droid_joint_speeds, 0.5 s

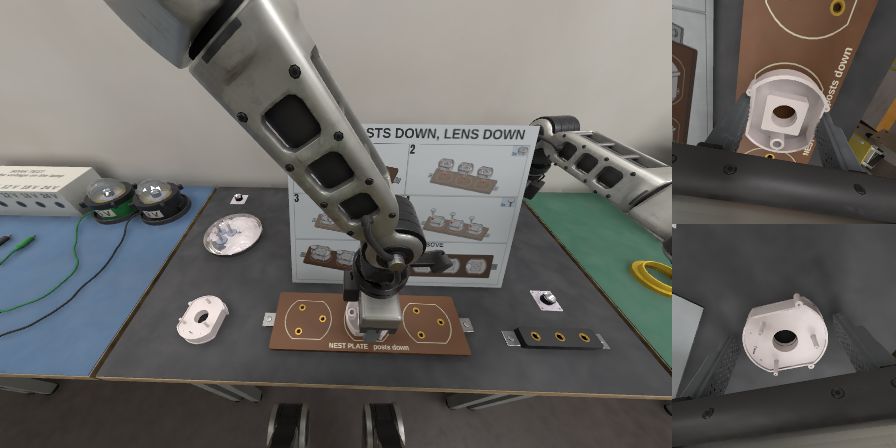R joints 71 46 -66 56 -107 90 -34, 548 -412 820, 1 0 -100, 65 -76 0, 93. L joints 133 -18 -131 112 -49 34 -2, 277 -55 836, 0 0 -100, -100 3 0, 60. Torso joints 342. Base. Head 0 46. Camera 121 0 1216, 70 0 -72, 0 -100 0

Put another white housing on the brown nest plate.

[0.00, 0.00, 0.00, 0.00, 0.00, 0.00, 0.00, 0.41, 0.00, 0.00, 0.00, 0.00, 0.00, 0.00, 0.00, 0.30, 0.000, 0.000, 0.000, 0.000, 0.00, 0.00]
